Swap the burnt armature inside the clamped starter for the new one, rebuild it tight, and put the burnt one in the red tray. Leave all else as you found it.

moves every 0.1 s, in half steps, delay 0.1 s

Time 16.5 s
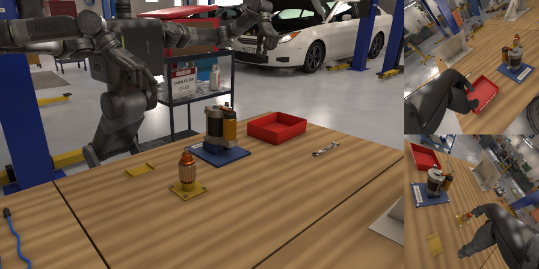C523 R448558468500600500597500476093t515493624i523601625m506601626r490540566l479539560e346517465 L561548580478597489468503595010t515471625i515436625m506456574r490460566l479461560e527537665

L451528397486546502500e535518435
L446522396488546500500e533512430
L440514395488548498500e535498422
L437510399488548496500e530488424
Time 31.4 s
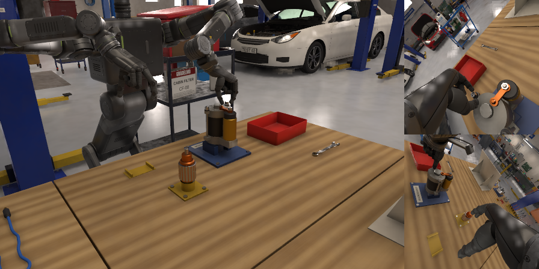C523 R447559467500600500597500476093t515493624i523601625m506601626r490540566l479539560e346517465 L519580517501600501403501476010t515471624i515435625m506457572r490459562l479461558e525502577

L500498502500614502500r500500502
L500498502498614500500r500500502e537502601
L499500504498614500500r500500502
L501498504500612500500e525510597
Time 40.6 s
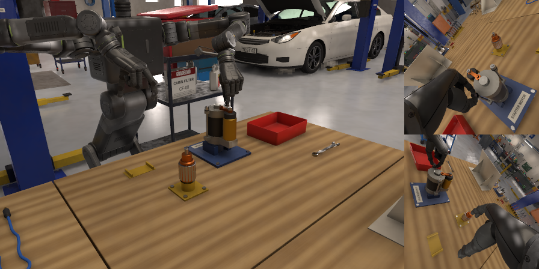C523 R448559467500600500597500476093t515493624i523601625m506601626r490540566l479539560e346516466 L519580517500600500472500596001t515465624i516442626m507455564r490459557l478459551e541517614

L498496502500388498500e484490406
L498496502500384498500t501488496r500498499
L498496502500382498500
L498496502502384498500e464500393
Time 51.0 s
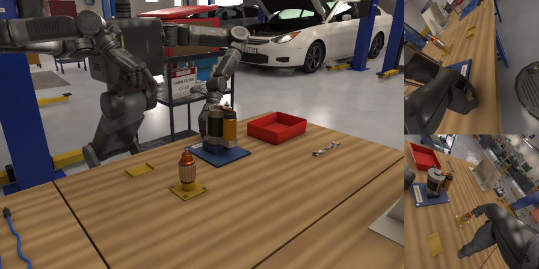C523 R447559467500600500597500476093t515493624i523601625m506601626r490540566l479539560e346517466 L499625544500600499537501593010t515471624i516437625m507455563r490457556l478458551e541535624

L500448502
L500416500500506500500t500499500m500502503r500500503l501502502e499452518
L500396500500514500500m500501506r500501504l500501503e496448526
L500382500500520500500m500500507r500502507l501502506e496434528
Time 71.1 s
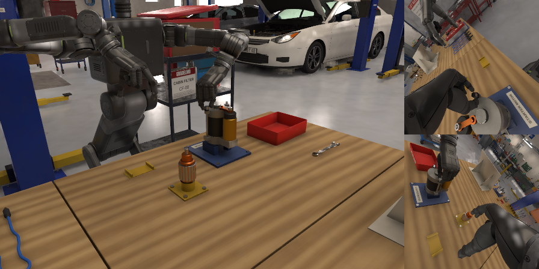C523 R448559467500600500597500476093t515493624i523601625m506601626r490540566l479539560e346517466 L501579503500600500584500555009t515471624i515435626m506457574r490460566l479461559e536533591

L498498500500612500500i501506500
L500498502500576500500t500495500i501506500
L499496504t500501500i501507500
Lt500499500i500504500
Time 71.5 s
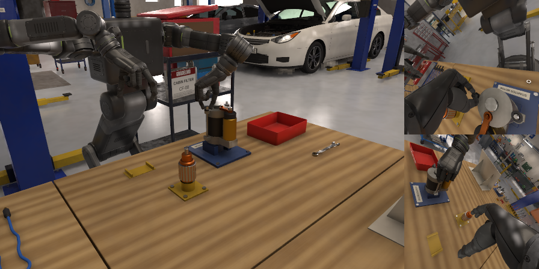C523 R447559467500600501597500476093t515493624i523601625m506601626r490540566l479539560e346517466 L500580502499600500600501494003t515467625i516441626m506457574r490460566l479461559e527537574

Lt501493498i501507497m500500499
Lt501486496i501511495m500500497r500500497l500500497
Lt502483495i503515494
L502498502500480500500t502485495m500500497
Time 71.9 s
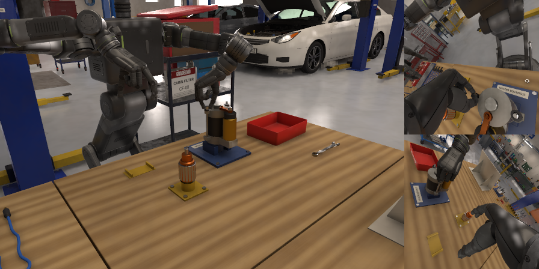C523 R448559467500600500597500476093t515493624i523601625m506601626r490540566l479539560e346517465 L500579503499600500600501493001t515466624i516443626m506457572r490460564l479461558e527536573

L502498502498436500500t502485495m500500497r500500497l501500498e535498560
L501498504498402498500m500500497l501499498
L501498504500390500500i501515494m500500497r500500497l501499498
L500498502500394502500m500500497r499500497l500500498e532472578
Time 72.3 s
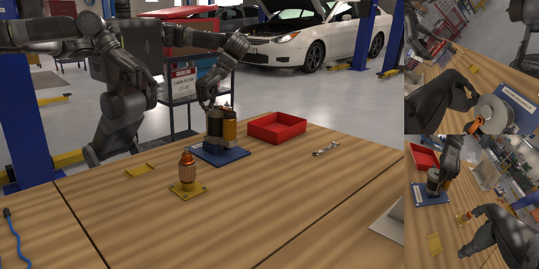C523 R447559467500600500597500476093t515493624i523601625m506601626r490540566l479539560e346517465 L500579502501600500591499542000t514465624i518442626m506457569r491460561l479460555e533536583

L500498502498406500500
L500498502498414500500t504486496m500500497r500499497l500500498e514452541
L502498502498420500500
L501498504500424500500e502454512
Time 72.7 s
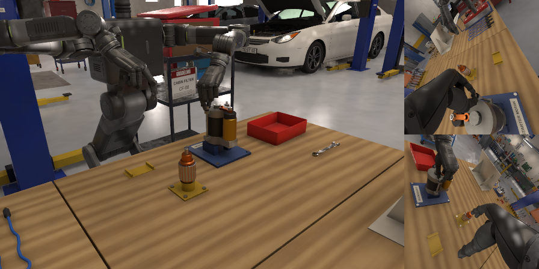C523 R447559467500600500597500476093t515493624i523601625m506601626r490540566l479539560e346517466 L500579502500600500545500589001t515465624i516443626m506456565r490459558l479460553e538529596

L499498504500424500500m500499498r499499499l500499499
L499498504500422500500
L499498504500416500500e489482468
L499498504500408500500t502487496r500499499l500499499
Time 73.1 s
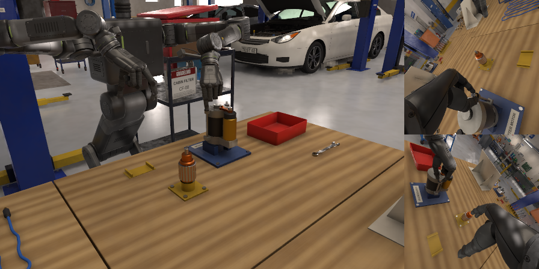C523 R447559467500600500597500476093t515493624i523601625m506601626r490540566l479539560e346517465 L500579502500600500499500600001t516465624i516442626m506456563r490458557l479459552e538522596

L499498504500398500500
L499498504500390500500e463496413
L499498504502384500500
L499498504502382498500e445500402
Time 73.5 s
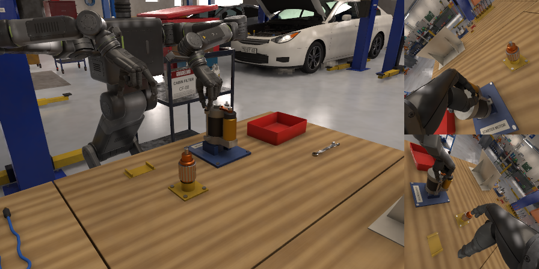C523 R447559467500600500597500476093t515493624i523601625m506601626r490540566l479539560e346517465 L500579502500600499434500575001t516465624i516442626m506455563r490458556l478458551e533520584

L497498504502384498500e438490407
Re500502500 L497498504502384498500e429458414
L497498504502384500500e423448423
L497496504502382500500
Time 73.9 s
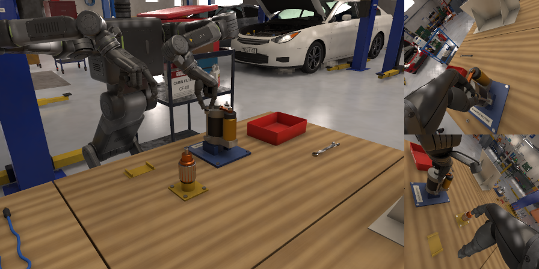C523 R448559467500600500597500476093t515493624i523601625m506601626r490540566l479539560e346517465 L501579502500600499400500490001t516465625i516443626m506455563r490458556l478458551e521517565

L497496504502382500500
L499498504502386502500t501488496i502514495r500499500e458526457
L497498504502422500500t500495498i501506498e466502472
L497496504500466500500t500501500i500499500r500501500
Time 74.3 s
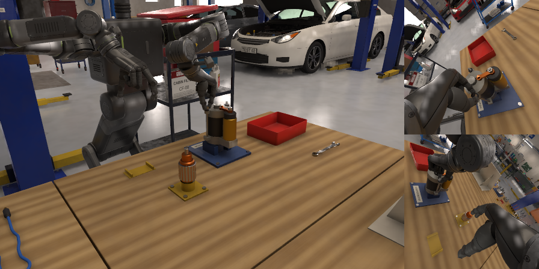C523 R448559467500600500597500476093t515493624i523601625m506601626r490540566l479539560e346517465 L501579502500600500439500421001t515466624i516443626m506455563r490457556l478458551e510517555

Li500499500r500501500
L499498504500502502500t501502500i500499500
Re498504500 L499498504500538500500t500502500i500498500e509502507
L500498502500582500500t500504500i499495500m500500501e527496520
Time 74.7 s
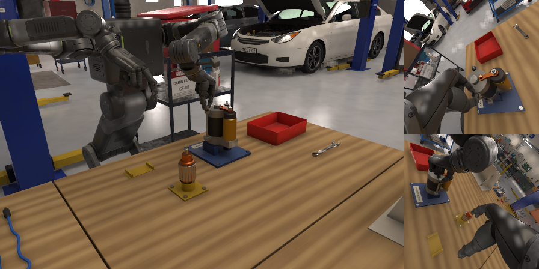C523 R447559467500600500597500476093t515493624i523601625m506601626r490540566l479539560e346517465 L500579502500600500442500418005t516468625i516440626m506455563r490458556l478458551e508516553

Re498496502 L500498502500608500500t499504500i499495499m500502504r500501502l500501501e533468536
L501498504500614500500m500501507r500501506l501502505
L499496504500614500500t500501500m500500505r500501505l500502504e540458553
L499500504500614500500m500500503l501502506
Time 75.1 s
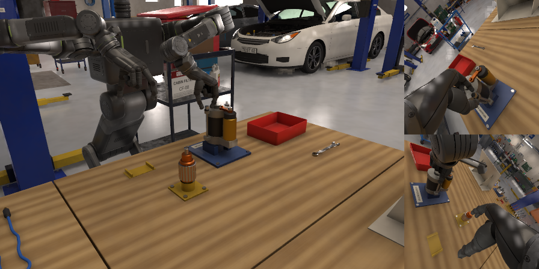C523 R447559467500600500597500476093t515493624i523601625m506601626r490540566l479539560e346516465 L500579502500600500402500482010t515471625i515435625m507457568r490459560l478460554e515512560

L499498504500614500500m500500502r500500502
L499498504500614500500m500500502r500500502l501500504
L500498502500616500500m500500502r500500502l500500502
L500498502500614502500m500500502r500500502e550510591
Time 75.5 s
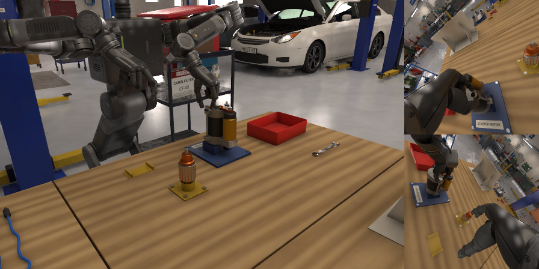C523 R447559467500600500597500476093t515493624i523601625m506601626r490540566l479539560e346517465 L500579502501600500421500561011t515472625i515435625m507457571r490459563l479461559e526508575

L501498504500608502500m500500502r500500502
L501498504498598502500m500500502r500500502e528508567
L502500502500586502500m500500502
L502498500500578502500
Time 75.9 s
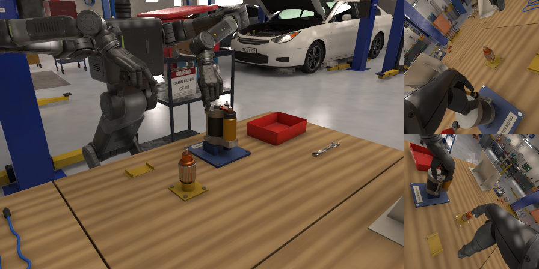C523 R448559467500600500597500476093t515493624i523601625m506601626r490540566l479539560e346517466 L500579503501600500477500597011t515472625i515435625m507457573r490459565l479461559e535510592

L502498500500572502500
L502498500498568502500
L502498500498570500500e510562500
L502498502500574500500e508592489
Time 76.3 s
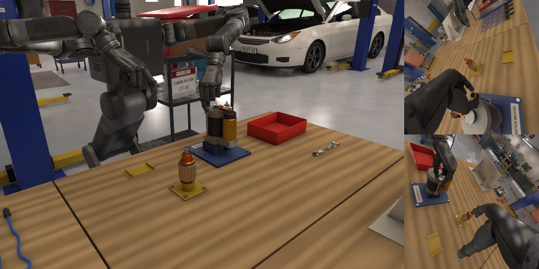C523 R447559467500600500597500476093t515493624i523601625m506601626r490540566l479539560e346517466 L500579502500600500535500594011t515472625i515435625m507457574r490459566l479461559e537513596

L499498504500578500500e499602478
L502498502498592500500e485594453
L502500502500606500500t500498500
L500500502500616500500t500494500i500504500
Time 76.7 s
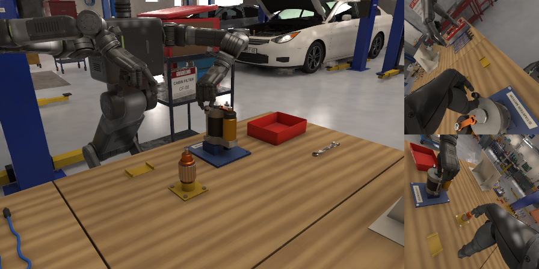C523 R448559467500600500597500476093t515493624i523601625m506601626r490540566l479539560e346516466 L501579502500600500582500557010t515471625i515435625m507457574r490459566l479461559e537532591

L498496502498614500500
L497498504500580500500t500495500i501504500
L497496504500534498500t500499500i501504500
Lt500500499i501504500
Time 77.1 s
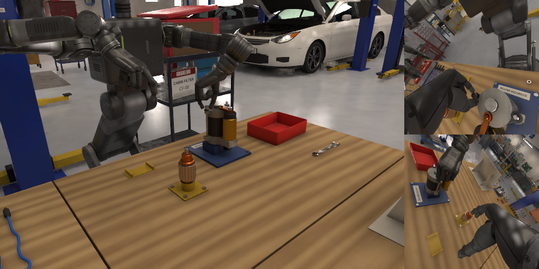C523 R447559467500600501597500476093t515493624i523601625m506601626r490540566l479539560e346517466 L500579502498600500600502494004t515467625i516439625m507457574r490459566l479461559e528536574

L501498504500496498500i500504500
L502500502500462498500i500504500e519498533
L502500502500418498500t500498500i500501500
L502498502500394500500t501492498i501506498m499499499r500500499l500500499
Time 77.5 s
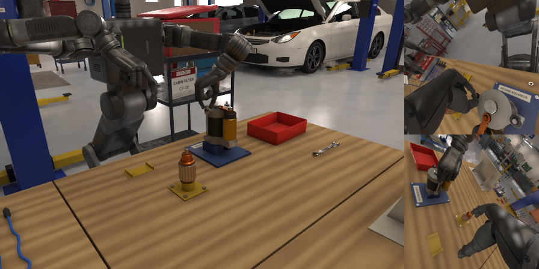C523 R447559467500600500597500476093t515493624i523601625m506601626r490540566l479539560e346517466 L500579502500600500599500511004t515468624i516442626m507457574r490459566l479461559e529536575

L501498504498388500500t501487496i502511495m500500497r500500497l501500497e540484591
L502498502498396500500t501486495i502514494e531460576
L500496502498408502500t502487496m500500497r500500497l501499497
L500496502498418502500i502514495m500500497r500500497l501499497
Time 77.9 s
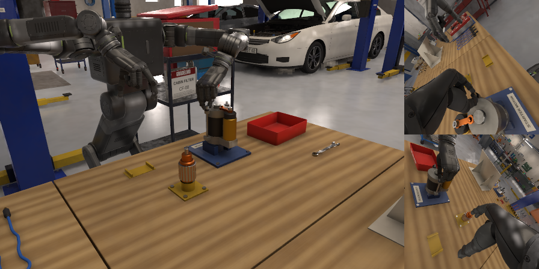C523 R448559467500600500597500476093t515493624i523601625m506601626r490540566l479539560e346517466 L500579503500600500570499571001t515465624i516442625m507457572r490459563l479461557e537532593

L500496502498422500500m500500497e505452521
L499496504500424500500m500500497r500500497l500500498
L499496504500424500500e495460491
L499498504500420500500m500500497r500499497l500500498
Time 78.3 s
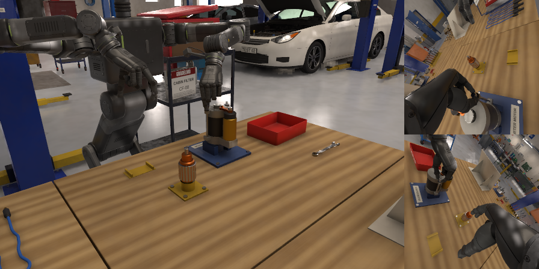C523 R447559467500600500597500476093t515493624i523601625m506601626r490540566l479539560e346516466 L500579502500600500514500599001t515465624i516442625m507456568r491459560l479460554e538524597

L499496504500412500500
L499496504500404500500m500500497l500499498
L499496504500394500500r499499498e469488424
L499496504500388500500
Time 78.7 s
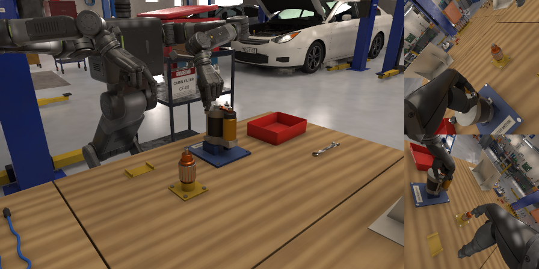C523 R448559467500600500597500476093t515493624i523601625m506601626r490540566l479539560e346516466 L500579502500600500452500588001t515465624i516442625m507456565r491459557l479460552e536521590

L500496502500384498500t501489497i503515495m500499498r499499499l500499499
L499498504502382498500e444508404
L497498504502384500500e434474408
Re500502500 L497498504502384500500t501487496i501513495r500499500e424444417
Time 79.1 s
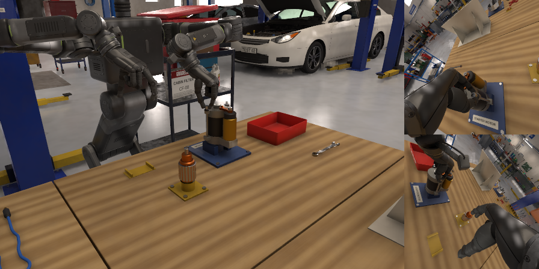C523 R447559467500600500597500476093t515493624i523601625m506601626r490540566l479539560e346516466 L501579502500600499403500523002t515466624i517443625m507455563r490458556l478459551e527520572

L497496504502382498500e424456427
Re500506500 L497496504502382500500e443514440
L499496504502384500500e457532455
L499498504500400502500e461510463
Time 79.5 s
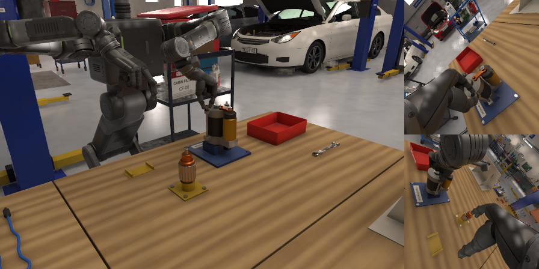C523 R447559467500600500597500476093t515493624i523601625m506601626r490540566l479539560e346517465 L500579502500600500418500443001t515465624i516442625m507455562r490457556l478459551e513515558

L497498504500440500500
L499496504500480500500
hold
hold
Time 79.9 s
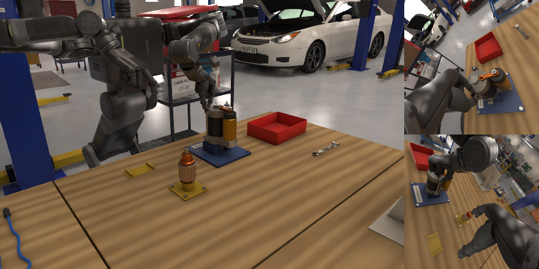C523 R447559467500600500597500476093t515493624i523601625m506601626r490540566l479539560e346516465 L500579502500600501445501417001t515465624i516442625m507455562r490457556l478459551e508517553

L500476502e494478501
L499458504500502500500e491460503
L496460512500514500500
L495478519500526500500
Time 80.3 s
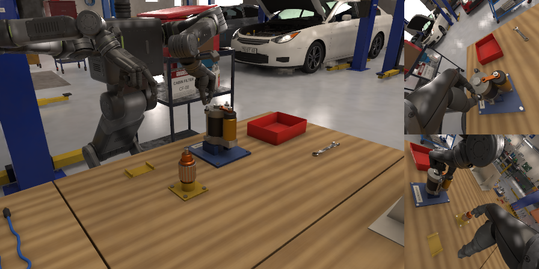C523 R447559467500600500597500476093t515493624i523601625m506601626r490540566l479539560e346516465 L500574503500600501443501418001t515465624i516442625m507455562r490457556l478459551e507513554

L494498527500542500500
L493510533500554500500e520464529
L489520541500566500500e520452538
L488522551500576500500e528462543
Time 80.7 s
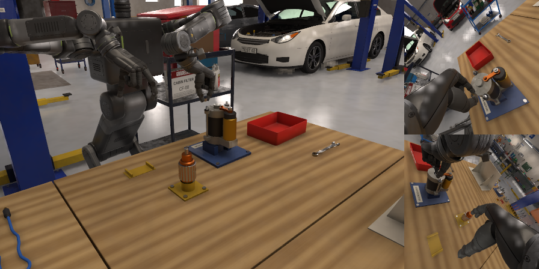C523 R448559467500600500597500476093t515493624i523601625m506601626r490540566l479539560e346516465 L499574508501600500419501441001t515465624i516442625m507455562r490457556l478459551e511507559

L487528559500588500500e540478553
L484530562500598500500e551492563
L484532564500604500500
L481534566502606502500
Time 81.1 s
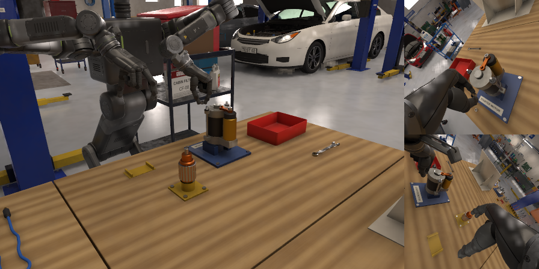C523 R447559467500600500597500476093t515493624i523601625m506601626r490540566l479539560e346516465 L496581520501600500400501504001t515465624i516442625m507455562r490457556l478459551e519501570

L482538562502606500500
L483546558500606500500e548514591
L486556552500608502500e549524603
L487562543500606502500e551560613
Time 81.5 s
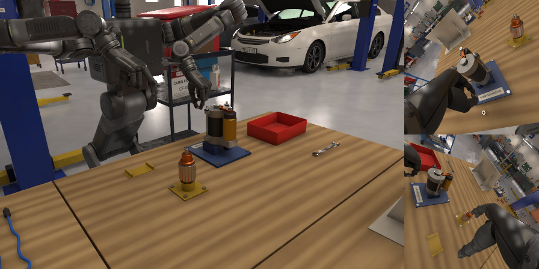C523 R447559467500600500597500476093t515493624i523601625m506601626r490540566l479539560e346517465 L493590532501600500432500573001t515465624i516442625m507455562r490457556l478459551e531503587

L493574531500598500500e551594615
L499582520498590500500e533606600
L503580509498578500500e517586570
L504574503498566502500e506560537
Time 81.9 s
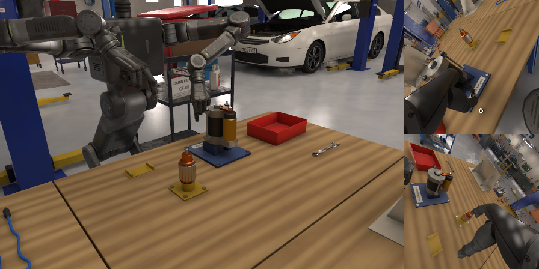C523 R448559467500600500597500476093t515493624i523601625m506601626r490540566l479539560e346516466 L491606538500600500494500600001t515465624i516442625m507455562r490457556l478459551e540519609

L504562499500552502500e501532506
L502550498500542500500e500516490
L500542498500530500500e500514486
L502536500498520500500e500516490
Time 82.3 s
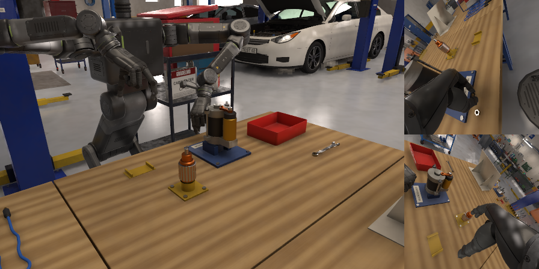C523 R447559467500600500597500476093t515493624i523601625m506601626r490540566l479539560e346517466 L491618538500600500531500595001t515465624i516442625m507455562r490457556l478459551e541527612

L502532502500510500500e499520492
L500528502500504500500t501491497i502510496e499522494
L500516500t500497499i500504499
L500504500500498500500t500501500i500499500
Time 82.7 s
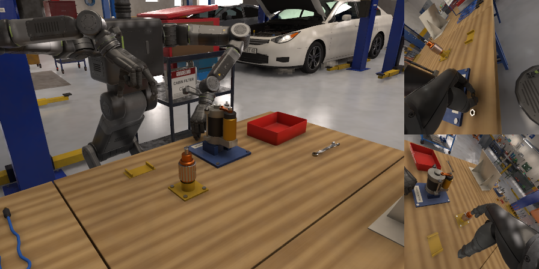C523 R447559467500600500597500476093t515493624i523601625m506601626r490540566l479539560e346517466 L491625538500600500537500593002t515466624i516442625m507455562r490457556l478459551e541531610

Lt500501500i500498500
Lt500501500i500498500
Lt500502500i500498500
Lt500504500i499497500
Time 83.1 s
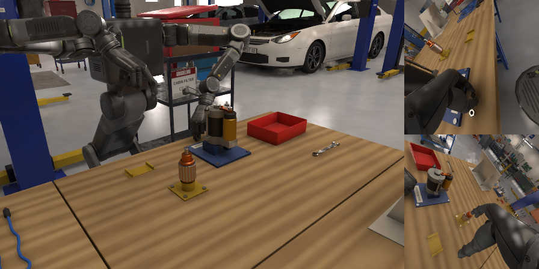C523 R447559467500600500597500476093t515493624i523601625m506601626r490540566l479539560e346517466 L491625538500600500537500593005t515468624i516440625m507455562r490457556l478459551e541532610

Lt500503500i499496500m500500502r500501502l500501501
Lm500501505r500503503l500501503
L502494502m500501504r500502506l501502506
L502470502m500501507r500500505
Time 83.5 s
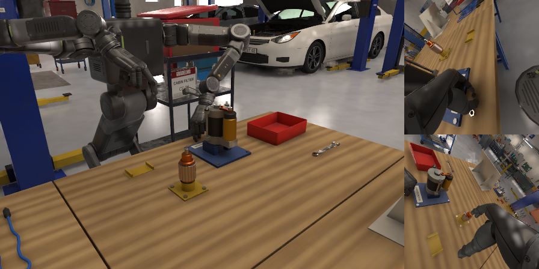C523 R447559467500600500597500476093t515493624i523601625m506601626r490540566l479539560e346517466 L491625538500600500536500593010t515471624i515436625m507456566r490459558l478460553e541532610

L500440502500502500500m500500505r500500503e501452508
L500414502500508500500r500500502l500500502e499432516
Re500500500 L500402502500514500500m499500502r500500502l500500502e495422519
L500392500500520500500m499500502r500500502e492416525
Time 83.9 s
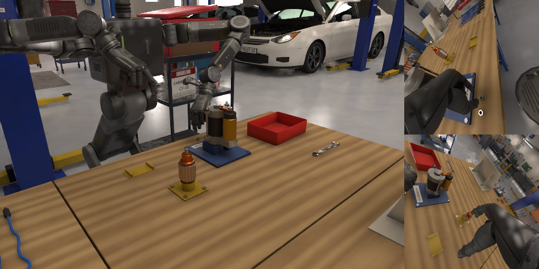C523 R447559467500600500597500476093t515493624i523601625m506601626r490540566l479539560e346517466 L491612538500600500540500592010t515471624i515435625m507456571r490459563l479461557e541523612

L500386500500522500500m500500502r500500502l500500502e490434535
L500382500500522500500m500500502e493466545
L503380496500524500500r500501501e494478540
L518390478502526502500
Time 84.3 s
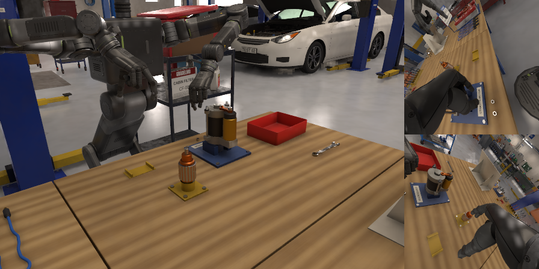C523 R447559467500600500597500476093t515493624i523601625m506601626r490540566l479539560e346516466 L492591537501600499552500586010t515471624i515435625m506457573r490459565l478461559e539510620

L536402453502526502500
L552436427502524502500
L563470411500522500500e502516423
L570494402500518500500e498522409
